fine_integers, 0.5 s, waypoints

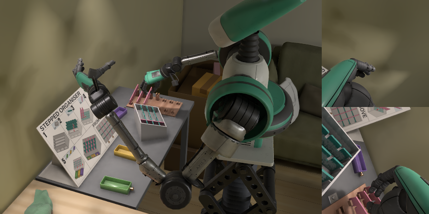R 461 -485 899, 26 -26 -93, 90 40 14, 16, tips 15 31 124, 24 62 125, 6 62 126, -9 40 66, -21 39 60. L 501 75 1333, -4 -98 17, -99 7 13, 96, tips 15 12 123, 21 -106 124, 4 -106 125, -13 -107 122, -28 -104 102. Base. Camera 41 1158 1920, 18 -82 -55, -98 -22 1
46111,-48513,89876,15365,23069,-1064,1560,1534,3134,12430,2400,6190,12547,626,6199,12557,-947,4020,6550,-2096,3890,5973,50056,7488,133253,11046,-10109,11473,9600,1505,1196,12310,2111,-10563,12425,398,-10617,12531,-1256,-10692,12153,-2812,-10438,10222,0,0,0

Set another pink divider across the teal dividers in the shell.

48265,-54547,87575,20714,19039,-2599,1563,1543,3074,12491,2399,6246,12570,621,6225,12556,-956,4028,6485,-2074,3881,5976,50042,7490,133302,11044,-10115,11476,9600,1503,1195,12310,2112,-10563,12425,398,-10616,12531,-1257,-10692,12153,-2813,-10438,10222,0,-1,0
